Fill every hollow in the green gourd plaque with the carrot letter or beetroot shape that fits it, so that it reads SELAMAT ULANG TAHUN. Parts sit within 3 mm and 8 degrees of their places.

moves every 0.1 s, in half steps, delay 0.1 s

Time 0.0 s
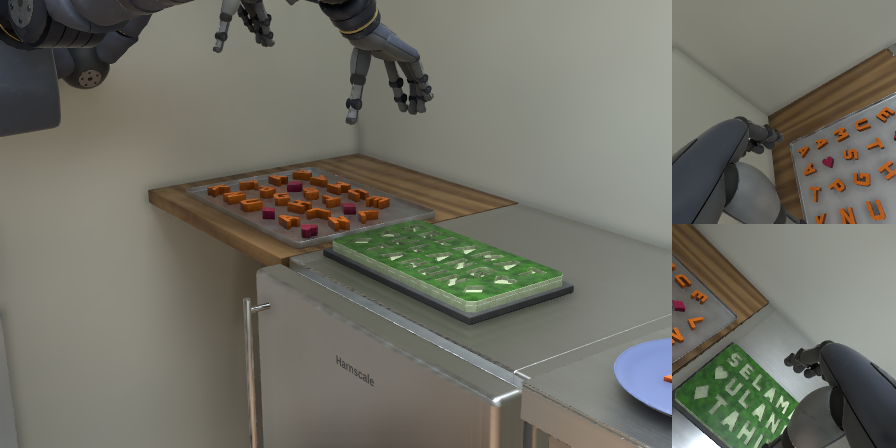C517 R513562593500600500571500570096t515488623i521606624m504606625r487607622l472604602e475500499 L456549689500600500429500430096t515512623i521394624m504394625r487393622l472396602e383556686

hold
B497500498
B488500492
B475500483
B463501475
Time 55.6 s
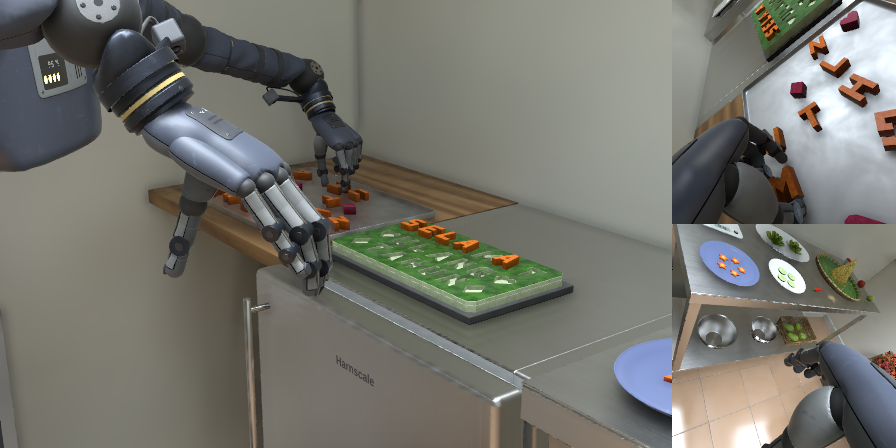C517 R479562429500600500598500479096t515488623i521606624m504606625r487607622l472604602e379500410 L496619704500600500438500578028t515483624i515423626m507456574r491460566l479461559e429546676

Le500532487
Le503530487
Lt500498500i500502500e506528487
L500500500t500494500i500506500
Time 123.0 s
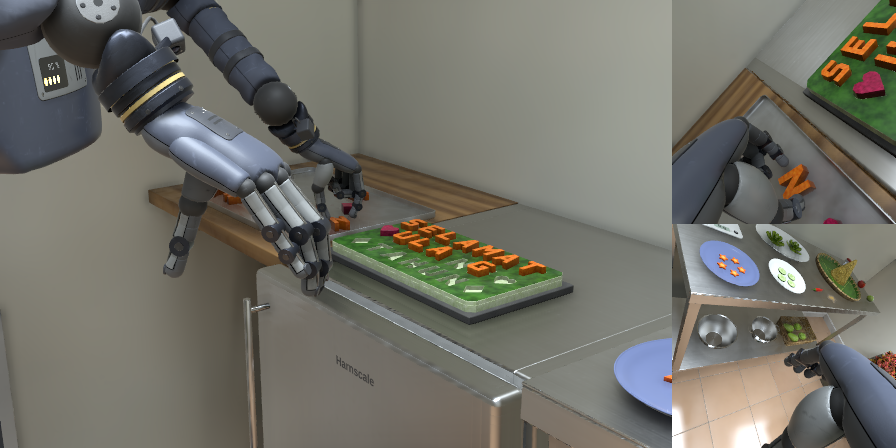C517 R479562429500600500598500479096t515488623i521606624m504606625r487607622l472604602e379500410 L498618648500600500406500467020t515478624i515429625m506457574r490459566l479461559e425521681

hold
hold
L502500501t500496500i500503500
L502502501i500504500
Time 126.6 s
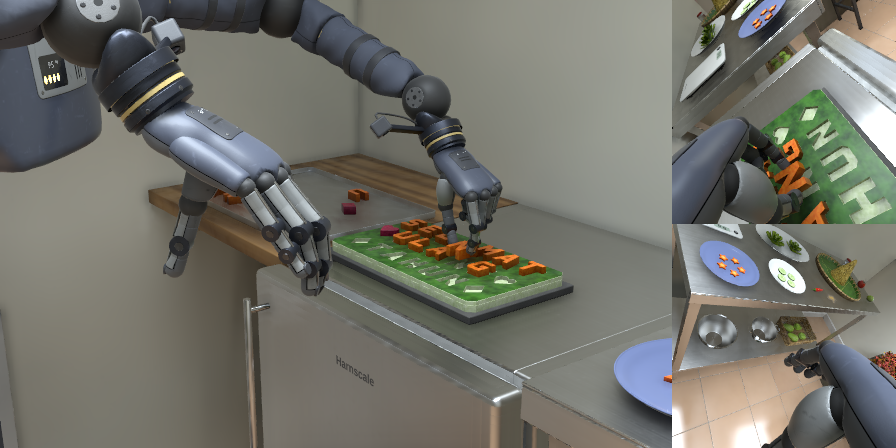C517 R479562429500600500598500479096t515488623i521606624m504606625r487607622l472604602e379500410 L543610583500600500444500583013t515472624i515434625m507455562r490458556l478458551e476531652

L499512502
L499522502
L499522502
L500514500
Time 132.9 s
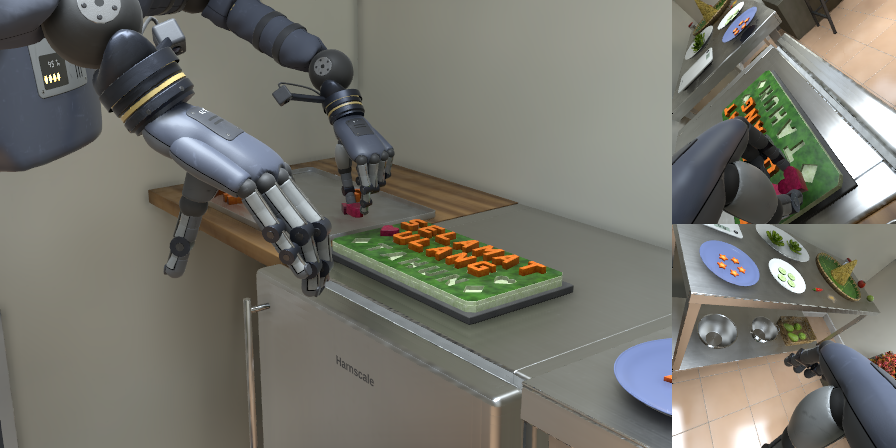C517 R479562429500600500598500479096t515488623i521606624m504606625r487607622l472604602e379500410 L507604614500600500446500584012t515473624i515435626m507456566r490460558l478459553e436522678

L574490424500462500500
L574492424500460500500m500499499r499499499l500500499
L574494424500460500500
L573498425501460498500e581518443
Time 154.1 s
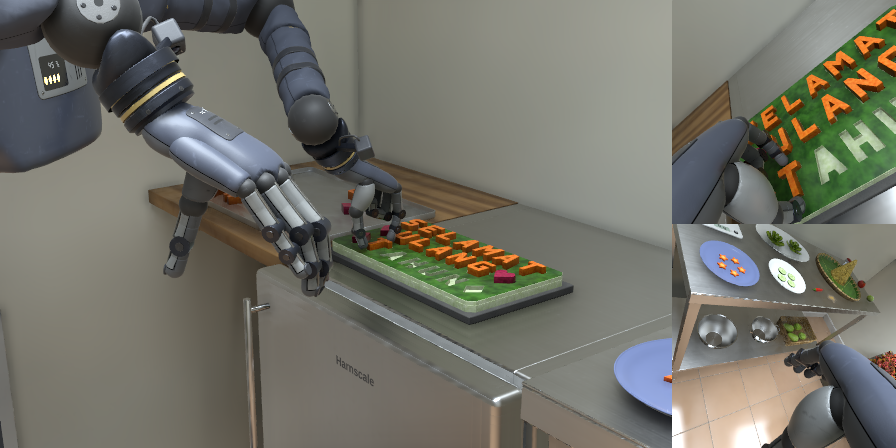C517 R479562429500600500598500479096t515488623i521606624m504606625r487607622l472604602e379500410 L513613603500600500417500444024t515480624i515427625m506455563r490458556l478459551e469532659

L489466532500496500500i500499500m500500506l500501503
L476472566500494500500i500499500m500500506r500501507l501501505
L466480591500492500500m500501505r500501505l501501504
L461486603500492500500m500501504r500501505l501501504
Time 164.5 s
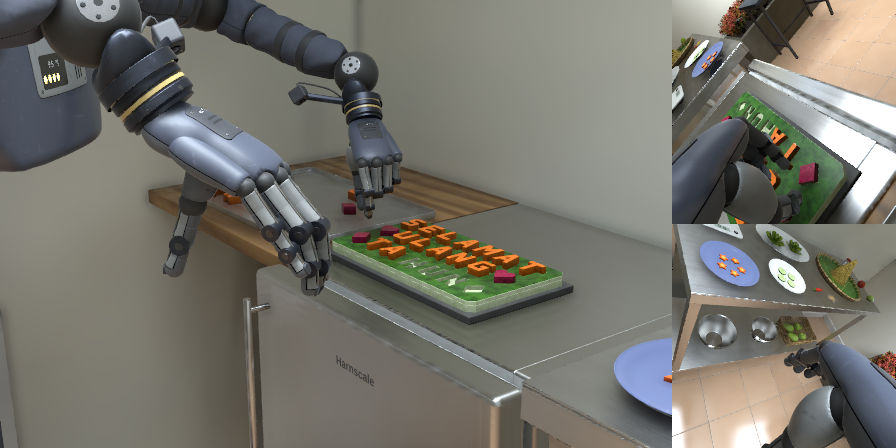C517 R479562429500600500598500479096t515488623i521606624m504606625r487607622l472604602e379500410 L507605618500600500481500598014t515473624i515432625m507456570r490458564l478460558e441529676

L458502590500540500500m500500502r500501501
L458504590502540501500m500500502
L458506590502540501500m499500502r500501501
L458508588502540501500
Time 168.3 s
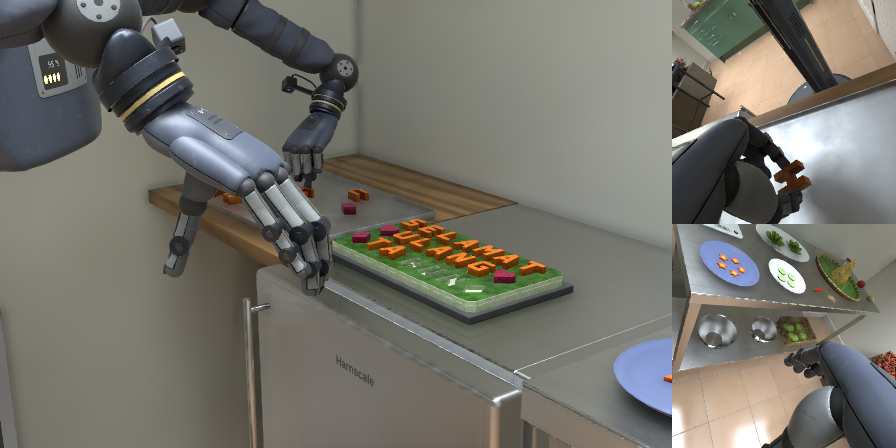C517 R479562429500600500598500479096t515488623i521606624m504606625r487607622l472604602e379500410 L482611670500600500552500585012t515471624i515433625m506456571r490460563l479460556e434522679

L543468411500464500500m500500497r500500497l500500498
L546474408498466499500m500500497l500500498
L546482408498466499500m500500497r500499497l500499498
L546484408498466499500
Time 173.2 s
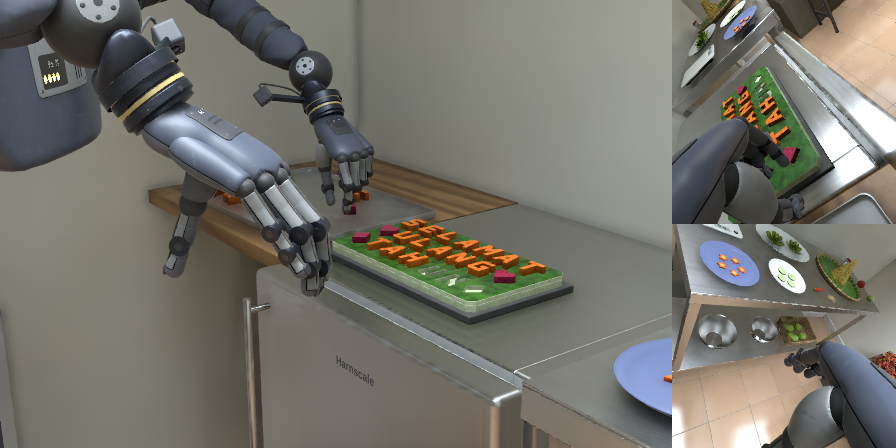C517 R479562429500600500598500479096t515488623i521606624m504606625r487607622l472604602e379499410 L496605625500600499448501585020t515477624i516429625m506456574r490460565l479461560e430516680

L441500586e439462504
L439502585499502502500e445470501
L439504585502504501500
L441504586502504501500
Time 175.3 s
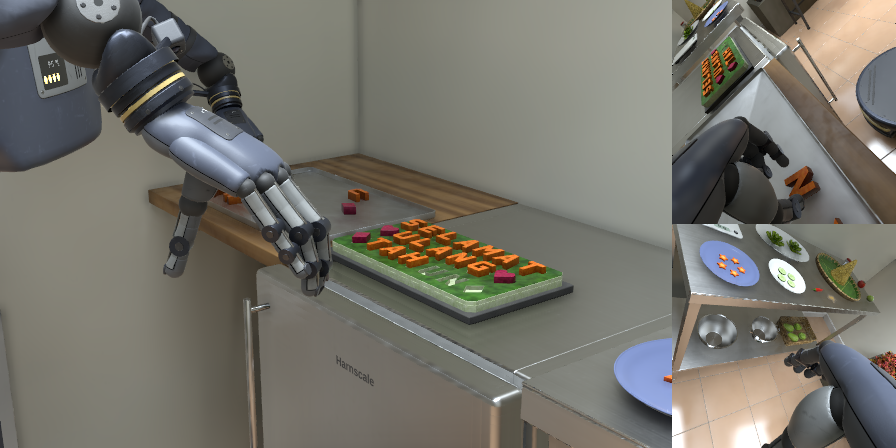C517 R479562429500600500598500479096t515488623i521606624m504606625r487607622l472604602e379499410 L449614691500600500454500589020t515478624i516429625m506456574r490460566l479461560e392517679

L500524500e502518501
L500524500e502522501
L500518500e498522499
L500510500
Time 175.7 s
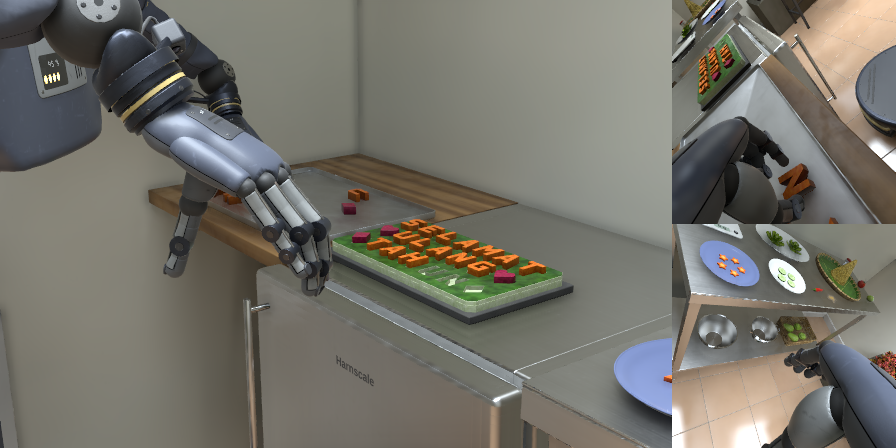C517 R479562429500600500598500479096t515488623i521606624m504606625r487607622l472604602e379500410 L449618691500600500453500589021t515478624i516428625m506456574r490460566l479461560e392520679

hold
hold
hold
L500502500t500496500i499505500
hold
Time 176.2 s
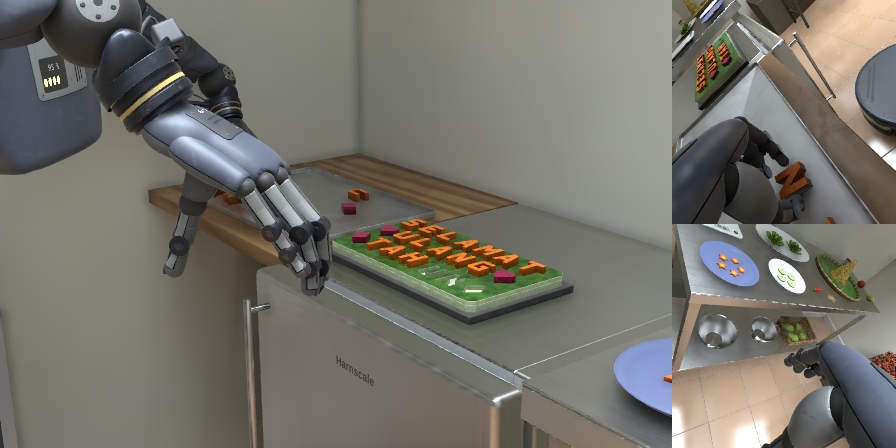C517 R479562428500600500598500479096t515488623i521606624m504606625r487607622l472604602e379500410 L449619691500600500454500589021t515478624i516428625m506456574r490460566l479461560e392521679

Lt500496500
Lt500497500i500505500
Lt500497500i501505500
L500498500t500501500i500501500
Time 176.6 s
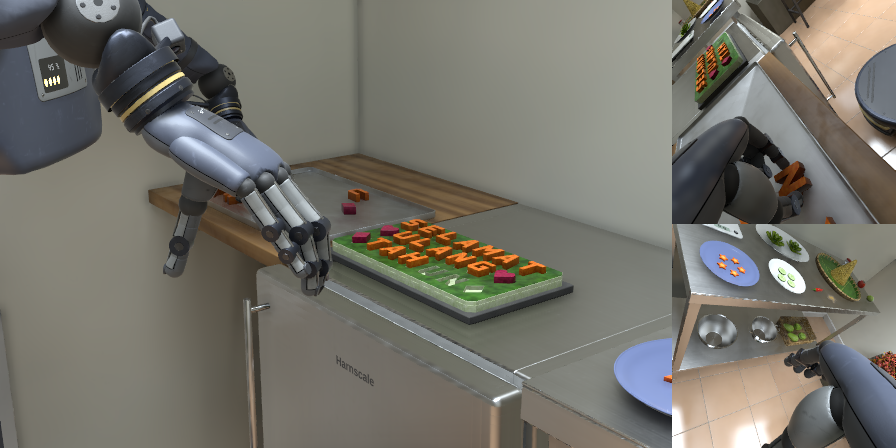C517 R479562429500600500598500479096t515488623i521606624m504606625r487607622l472604602e379500410 L449619691500600500454500589014t515474624i515433626m506456574r490460566l479461560e392521679

L500488500t500496499i501504498m500500499l500500499
L503474497t501492498i501508497m500500497r500500497l500500497
L510464485500498500500t501491498i501508498l501500497
L518462469m500500497r500500497
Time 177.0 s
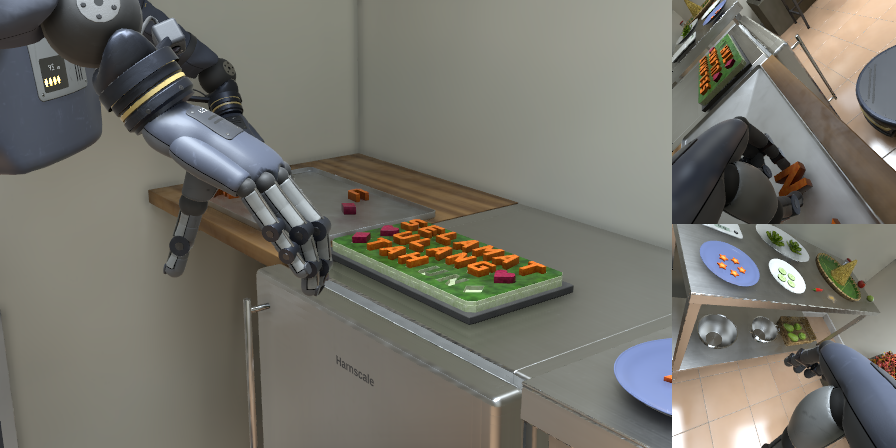C517 R479562429500600500598500479096t515488623i521606624m504606625r487607622l472604602e379500410 L449615691500600500453500588013t515474624i515435625m506456572r490460564l479461558e391520679

L536464444500498500500m500500497r500500497l501499497
L553468424m500500497
L562472413500498500500m500500497r500500497
L563478412m500500497r500499497l500500498
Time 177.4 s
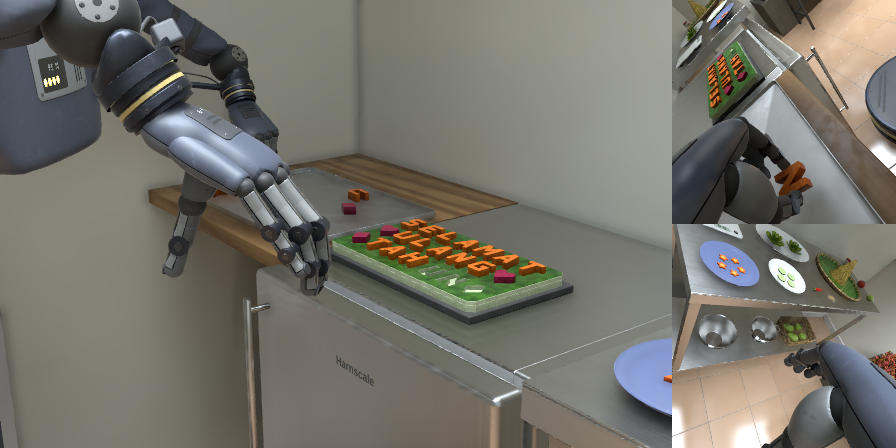C517 R479562429500600500598500479096t515488623i521606624m504606625r487607622l472604602e379500410 L458608677500600501452499588013t515474624i515435625m507456569r490460561l479460555e390515678

L560482412497498500500
L560484412498496499500m500500497r500499497l500500498
L560488412
L562490411m500500497r500499498l500499498
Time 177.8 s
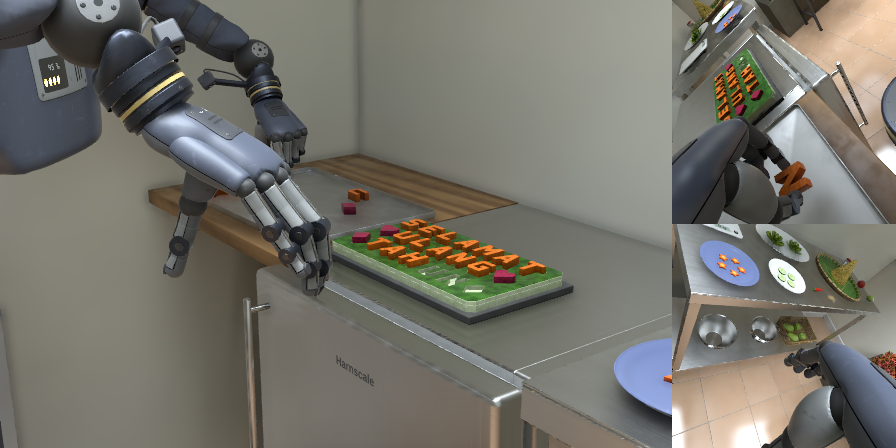C517 R479562429500600500598500479096t515488623i521606624m504606625r487607622l472604602e379500410 L472604659500600500450500587013t515474624i515435625m507456565r490459558l479460553e396513680

L562490411500498500500
L562490411
L562492411498498499500m500499499r499499499l500499499
L562494411498496499500
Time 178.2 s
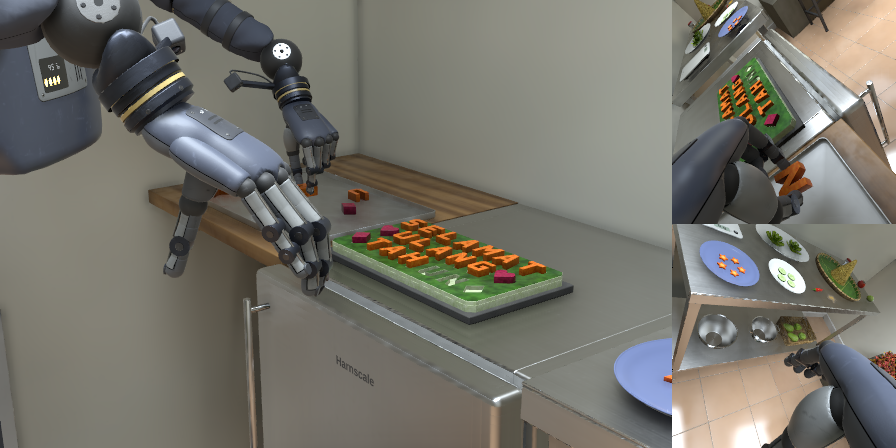C517 R479562429500600500598500479096t515488623i521606624m504606625r487607622l472604602e379500410 L486602639500600501450499586013t515474624i515435625m507456563r490458556l478459551e410513681

L562494411
L562496411
L562498411500498500500
L562498411500496500500
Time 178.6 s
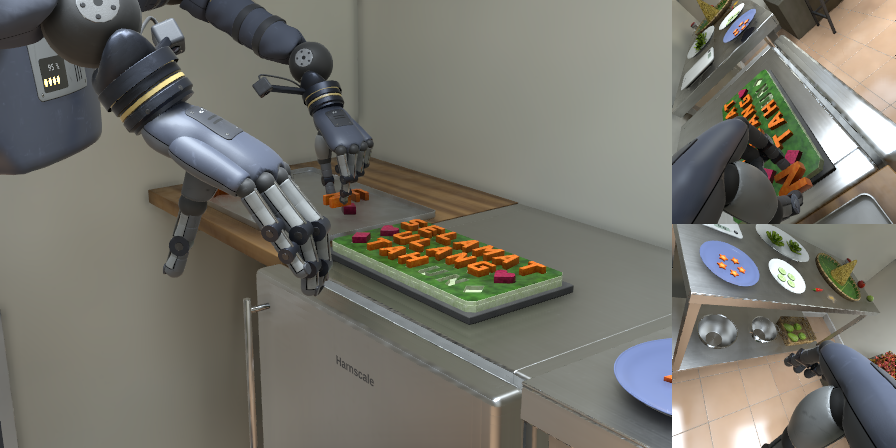C517 R479562429500600500598500479096t515488623i521606624m504606625r487607622l472604602e379500410 L499601620500600500448500586013t515474624i515435625m507455562r489457556l478458551e427519681

L562498411e587532471
Re500502497 L562500411e588528464
L562502411498498499500
L562504411500496500500
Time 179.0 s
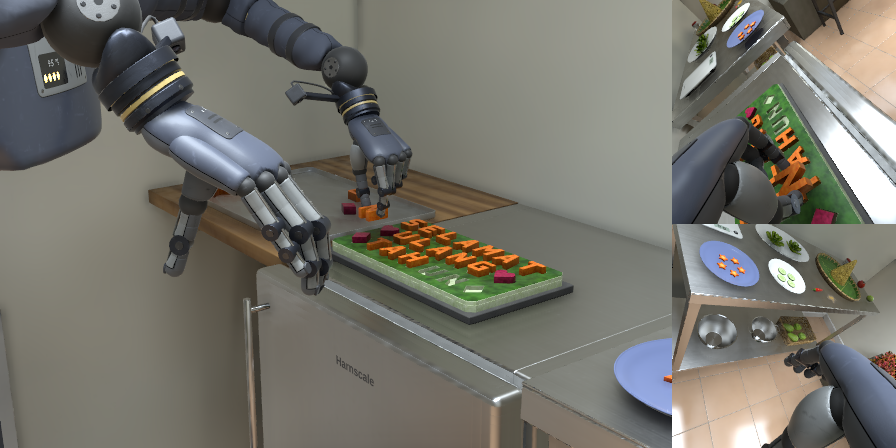C517 R479562429500600500598500479096t515488623i521606624m504606625r487607622l472604602e379500410 L513602601499600500447500585013t515474624i515435625m507455562r489457556l478458551e446526675

L562506411
L560508412500498497500
L560512412500498497500e575522432
L558518415
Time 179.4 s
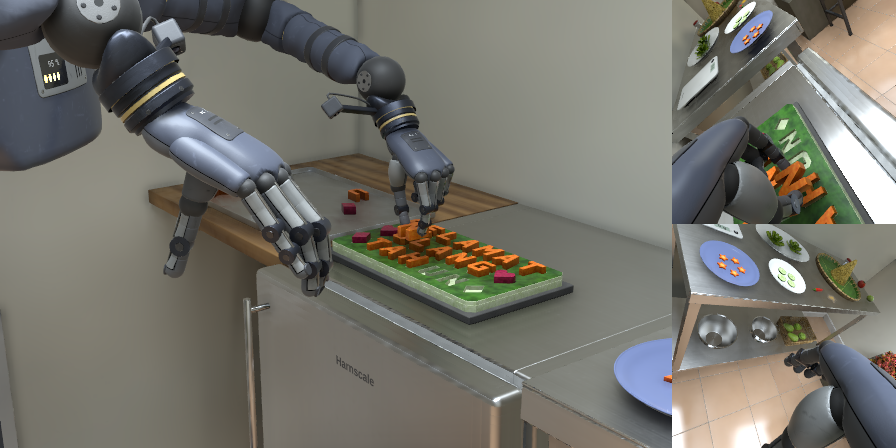C517 R479562429500600500598500479096t515488623i521606624m504606625r487607622l472604602e379500410 L527603581500600500445500584013t515474624i515435625m507455562r489457556l478458551e464533663

L552524426500498500500
L540528442
L521524468500498497500
L507516488500498497500
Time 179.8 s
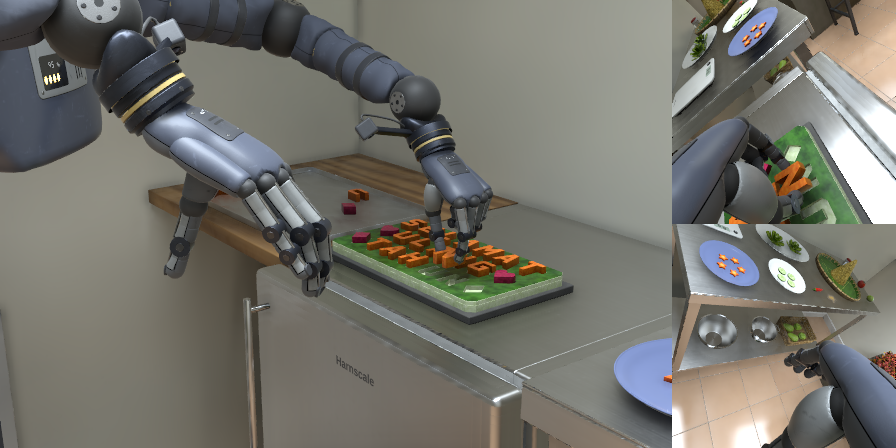C517 R479563428500600500598500479096t515488623i521606624m504606625r487607622l472604602e379500410 L538608567499600500444499583013t515474624i515435625m507455562r489457556l478458551e477538648

L500508500
hold
hold
hold
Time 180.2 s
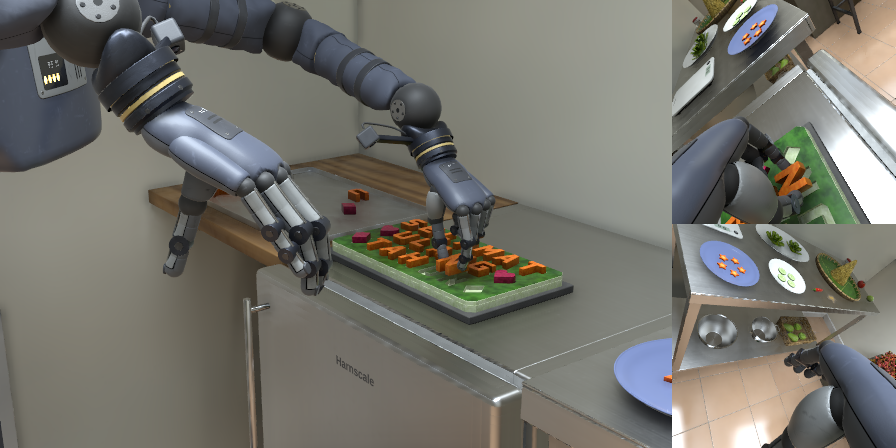C517 R479562429500600500598500479096t515488623i521606624m504606625r487607622l472604602e379500410 L538610566500600500444500583013t515474624i515435625m507455562r489457556l478458551e478539647

L500512500
L500522500
L499522502
L499514502
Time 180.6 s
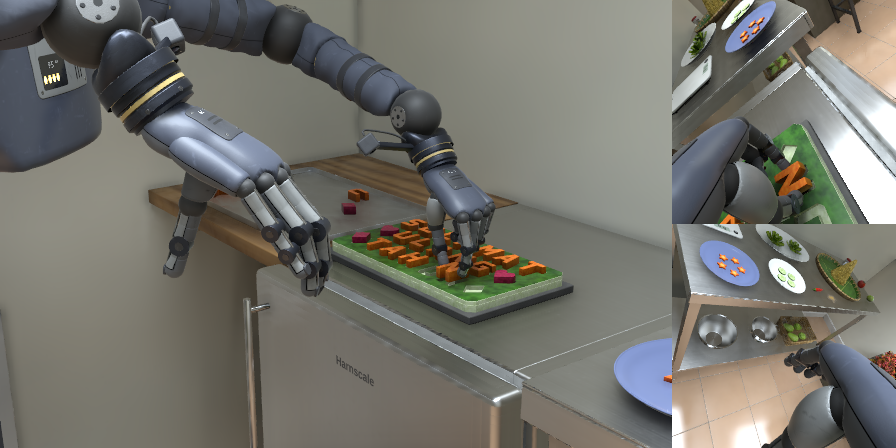C517 R479562429500600500598500479096t515488623i521606624m504606625r487607622l472604602e379500410 L538613566500600500444500583013t515474624i515435625m507455562r489457556l478458551e478541646

L500508500
hold
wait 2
L500500500t501496499i500503499
Lt500501500i500501500
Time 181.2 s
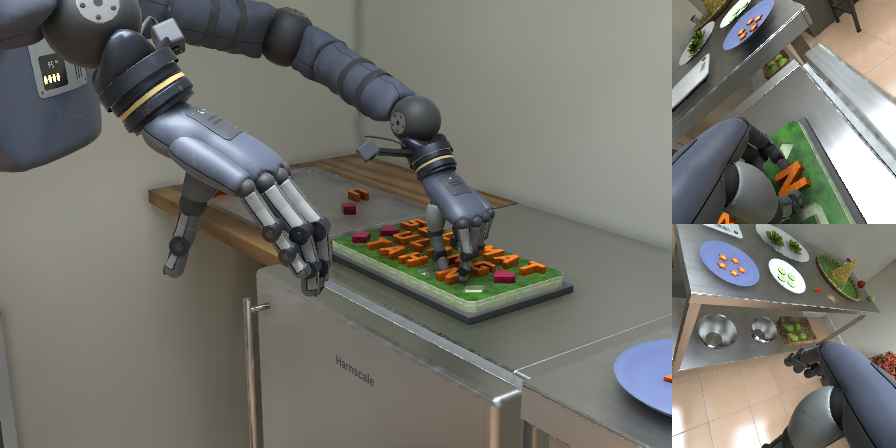C517 R479562429500600500598500479096t515488623i521606624m504606625r487607622l472604602e379500410 L538615566500600500444500583013t515474624i515435625m507455562r489457556l478458551e478542646

L500502500t500502500i500498500
L500500500t500503500i500497500
L500498500
L500492500
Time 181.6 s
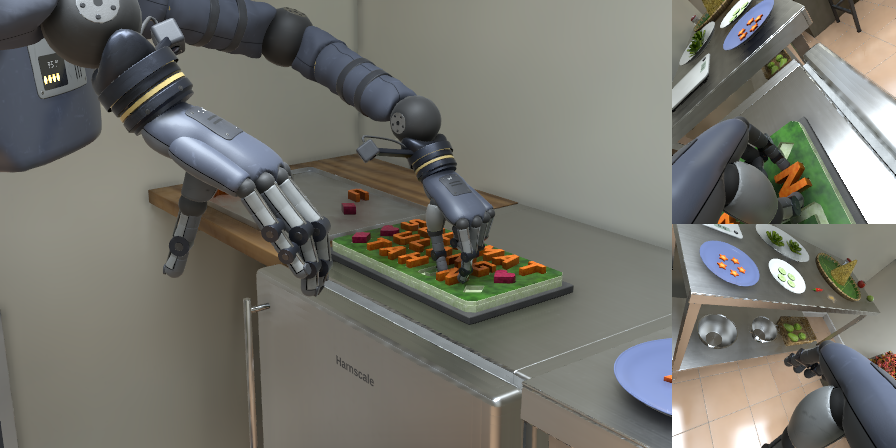C517 R479562429500600500598500479096t515488623i521606624m504606625r487607622l472604602e379500410 L538615566500600500444500583017t515476624i515433625m507455562r489457556l478458551e478542646

L500478500i500498500m500501503r500501502l500501502
L498466506i500498500m500502507r500501503l500501503
L493464533i500498500m500502508r500500505l501502506
L487472562m500501507r500500505l501501503e470472548
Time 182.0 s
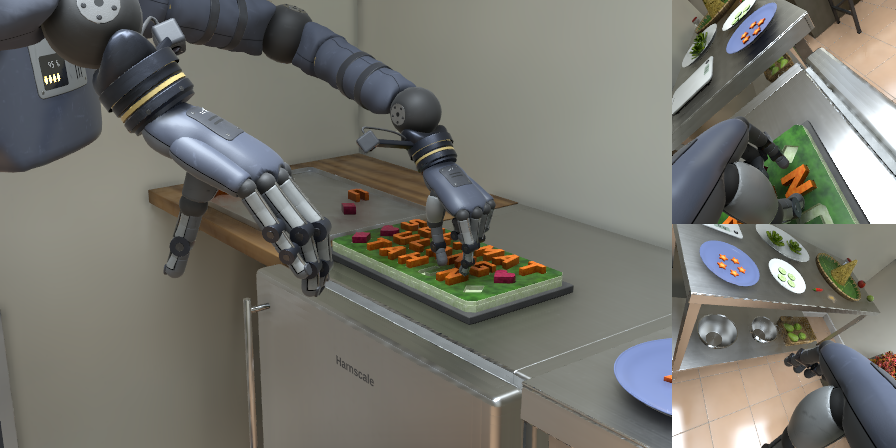C517 R479562428500600500598500479096t515488623i521606624m504606625r487607622l472604602e379500410 L538610567500600500444500583018t515477624i515430625m507456565r490458557l478459552e477540647

L482480587m500499505r500501503
L480488598m500500502r500500502l500500502
L478494604m499500502r500500502
L479494603m499500502r500500502
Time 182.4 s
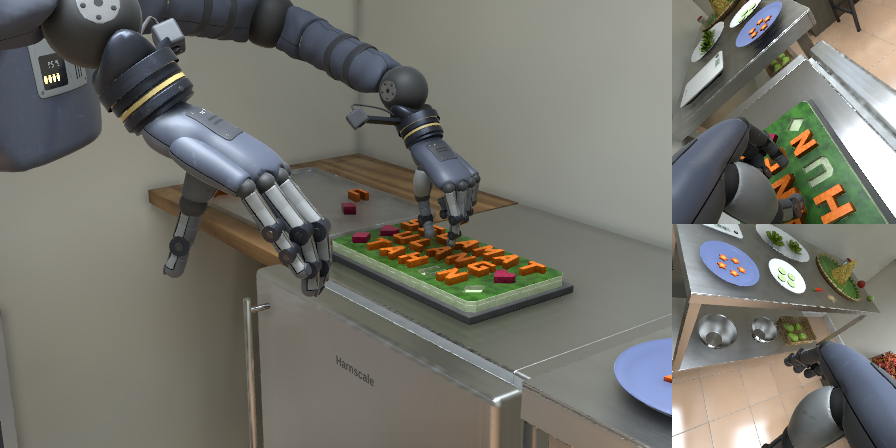C517 R479562429500600500598500479096t515488623i521606624m504606625r487607622l472604602e379500410 L534606584500600500444500583019t515477624i515429625m507457573r490459562l478460556e468535659

L478496601r500500502l501500502
L478498601m500499501r500500502
L479500603
L479500603500498500500r500501501l500501501
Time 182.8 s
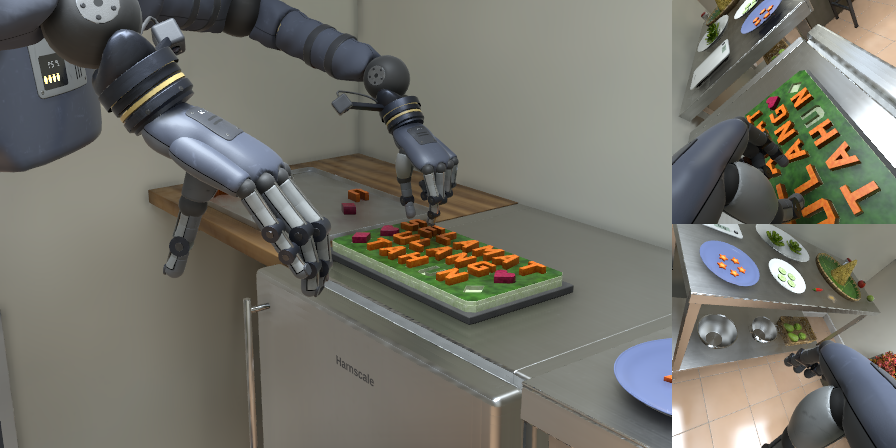C517 R479562428500600500598500479096t515488623i521606624m504606625r487607622l472604602e379500410 L529605606500600500444500583019t515477624i515429625m506457574r490459565l478460558e455531669

L479502603
L479502603r500501501
L479502603
L479502603
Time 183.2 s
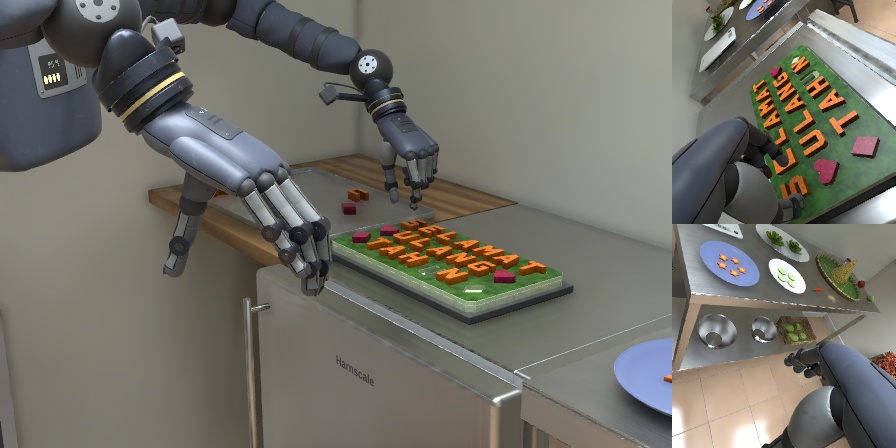C517 R479562429500600500598500479096t515488623i521606624m504606625r487607622l472604602e379500410 L524605628501600500443501582019t515477624i515429625m506456574r490460566l478461559e444527675

L479504603
L478506601
L478508601
L479508603502500501500
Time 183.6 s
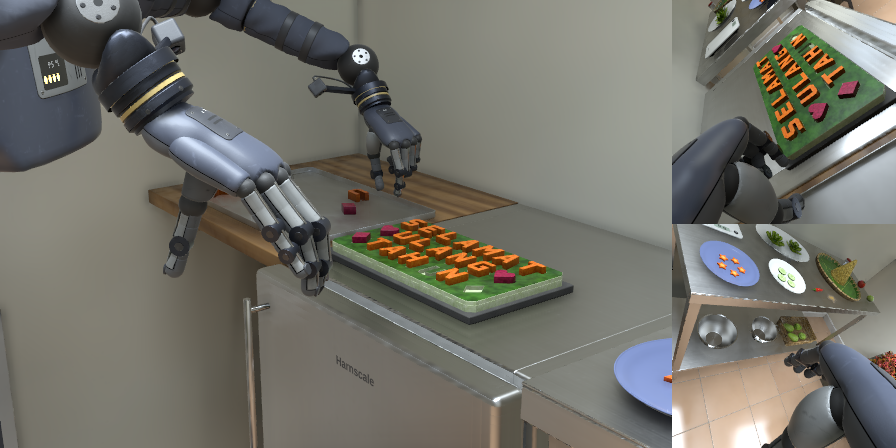C517 R479562429500600500598500479096t515488623i521606624m504606625r487607622l472604602e379500410 L519606650501600500443501582019t515477624i515429625m506456574r490460566l478461560e437524678

L479510603
L479510603
L479514600
L479518597
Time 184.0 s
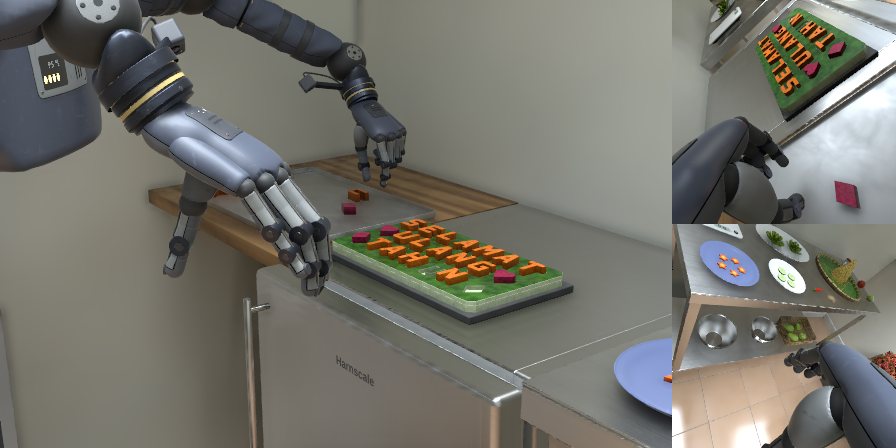C517 R479562429500600500598500479096t515488623i521606624m504606625r487607622l472604602e379500410 L514608673500600500443500582019t515477624i515429625m506456574r490460566l478461560e436523679

L482520587
L486522569
L492520540
L496514517
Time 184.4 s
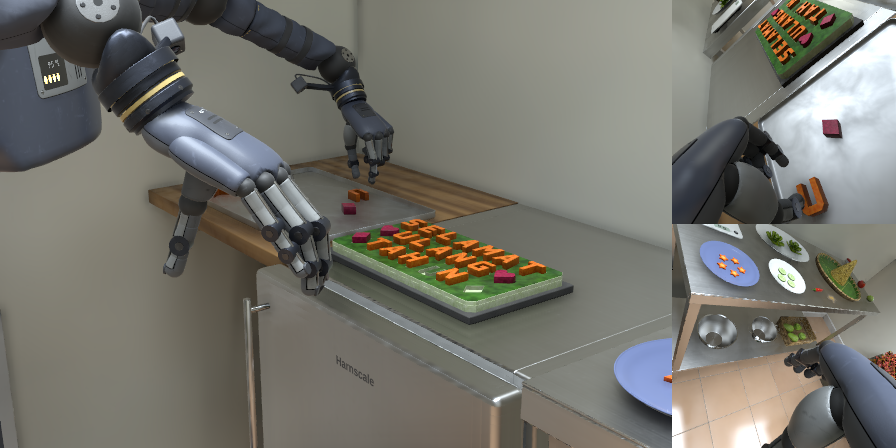C517 R479562429500600500598500479096t515488623i521606624m504606625r487607622l472604602e379500410 L510612691500600500443500582019t515477624i515429625m506456574r490460566l478461560e440528677

L499506504e508500496
hold
hold
hold
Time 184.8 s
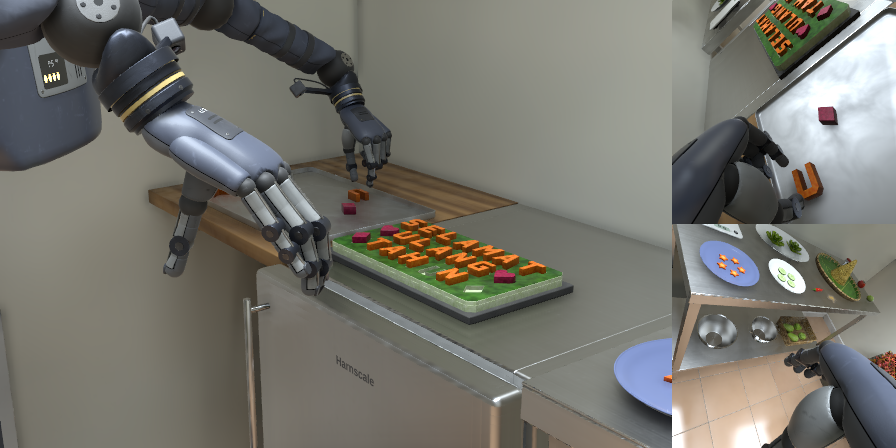C517 R479562429500600500598500479096t515488623i521606624m504606625r487607622l472604602e379500410 L510614693500600500443500582019t515477624i515429625m506456574r490460566l478461560e442530676

L500508500t500506500i500495500
L500516500
L500518500
L500516500
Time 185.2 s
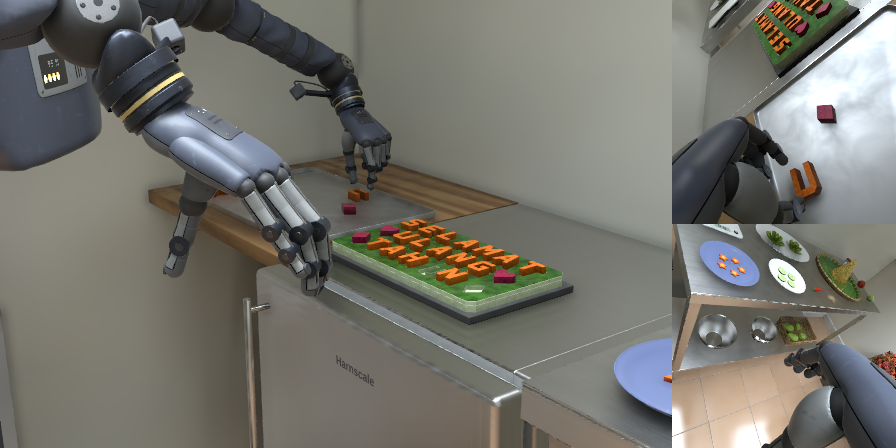C517 R479562429500600500598500479096t515488623i521606624m504606625r487607622l472604602e379500410 L509616693500600500443500582025t515481624i515425625m506456574r490460566l478461560e443531675

L500514500
L500512500
L500508500
hold
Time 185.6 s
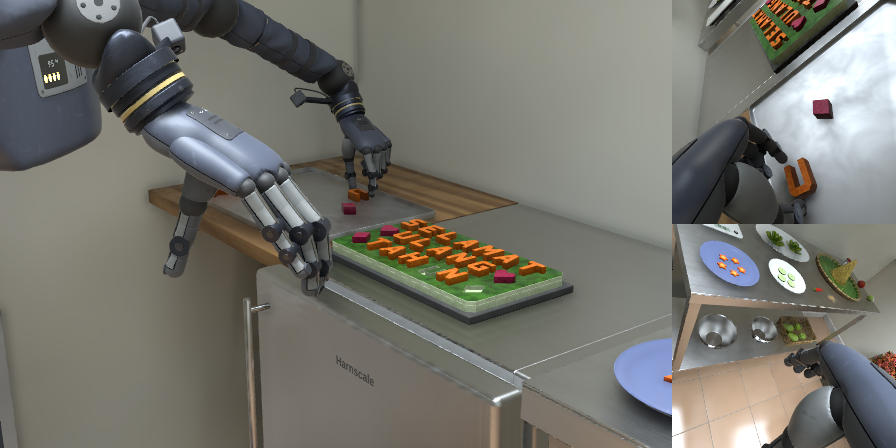C517 R479562429500600500598500479096t515488623i521606624m504606625r487607622l472604602e379500410 L510619694500600500443500582028t515483624i515424625m506456575r490460566l478461560e444533675

hold
hold
Lt500495500i500505500
L500502500
hold
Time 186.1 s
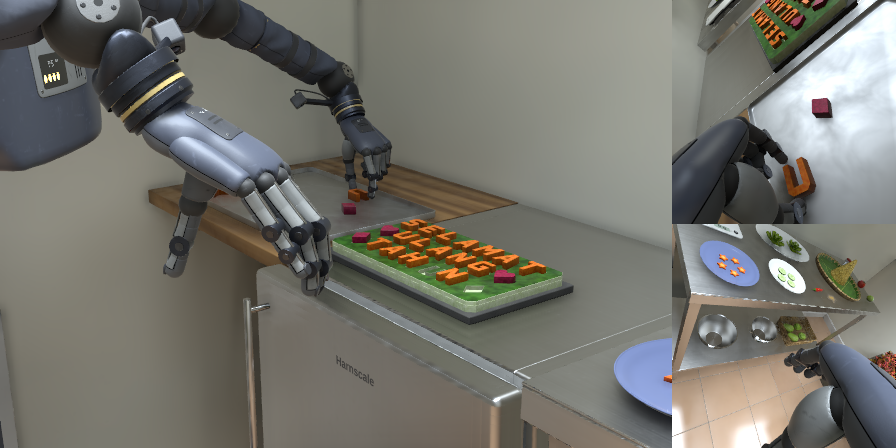C517 R479562429500600500598500479096t515488623i521606624m504606625r487607622l472604602e379500410 L510619693500600500443500582025t515481624i515426625m506456575r490460566l478461560e444533674

Lt500497500i500505500
Lt500497500
L500496500t500501501i499500500
L499486502t500498500i500503499m500500499r500500499
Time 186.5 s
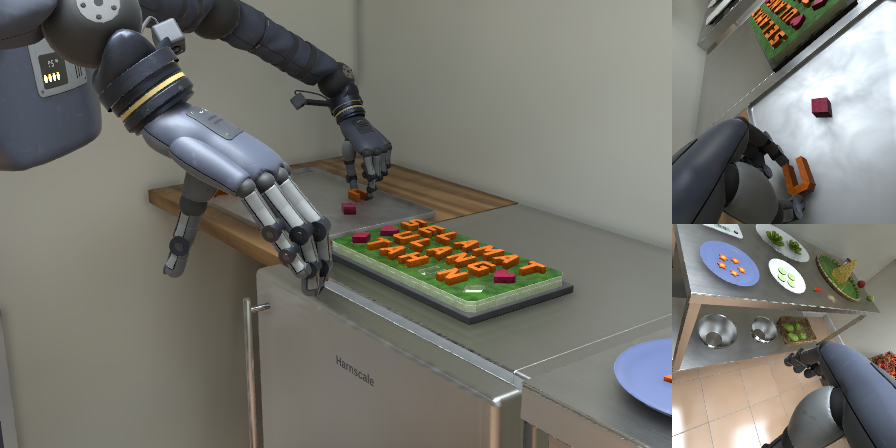C517 R479562429500600500598500479096t515488623i521606624m504606625r487607622l472604602e379500410 L510619693500600500443500582020t515478624i515429626m506456574r490460566l478461560e445533674

L500474497500496500500t500493499i501508498m500500497r500500497l501499498
L502464486500484500500t501489498i502511498
L504460470500470500500i501510498m500500497r500500497l501499497
L509460442500464500500t501488498i501511498m500500497r500500497
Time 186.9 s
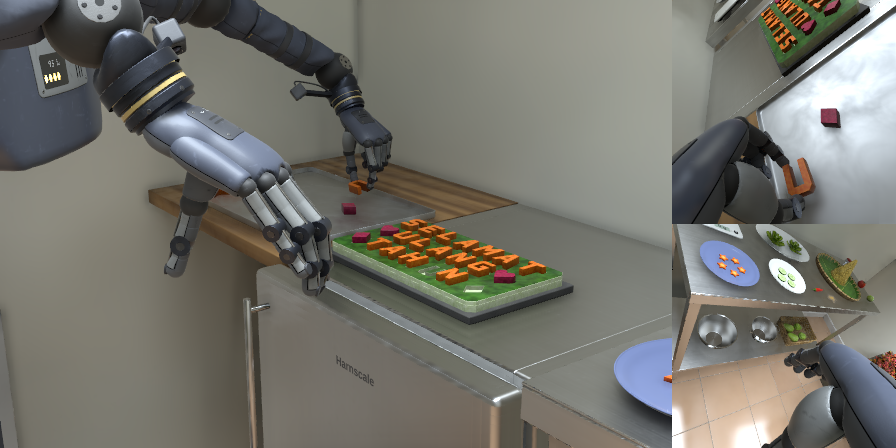C517 R479562429500600500598500479096t515488623i521606624m504606625r487607622l472604602e379500410 L510614692500600500436499577019t515478624i516431625m506456572r490460564l479460558e440528677

L513464419500464500500m500500497l501500498
L514470405500464500500m500500497r500500497l500500498
L515476403500464500500m500500497l500500498
L515482411498466499500
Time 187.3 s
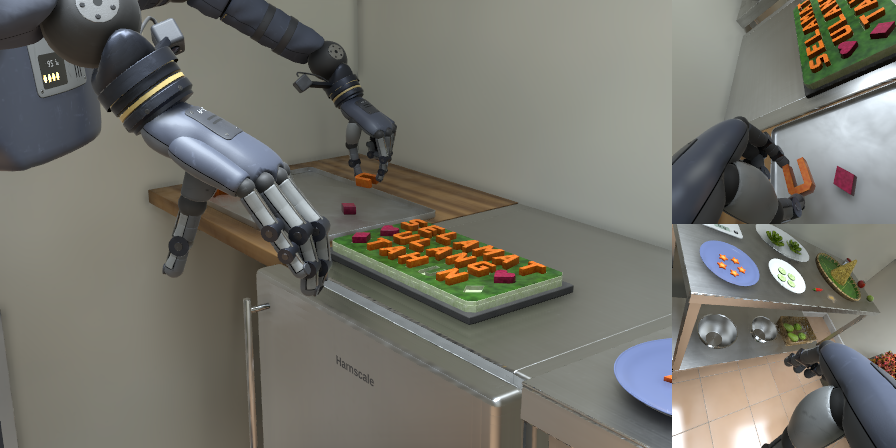C517 R479562429500600500598500479096t515488623i521606624m504606625r487607622l472604602e379500410 L513606674499600501418499557018t516477624i515431625m506456568r490460560l479460555e429518680

L511486421498470499500m500500497r500499497l500499498
L511490428497472500500
L511492431497474500500m500500497l500499498
L511494434498476499500
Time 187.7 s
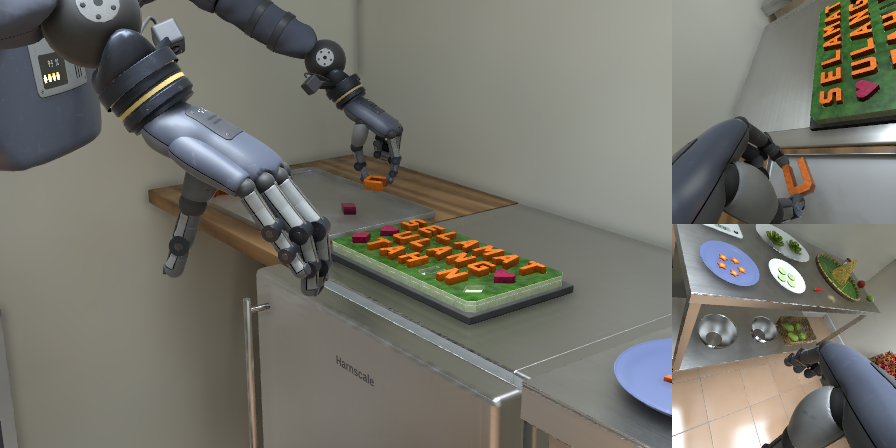C517 R479562429500600500598500479096t515488623i521606624m504606625r487607622l472604602e379500410 L516604658500600500407500538018t516477624i515431625m506456565r490459558l478459553e428514680

L511494434500476500500m500499498r500499499l500499498
L512494429500474500500
L513494425500470500500
L515494416500466500500r500499499
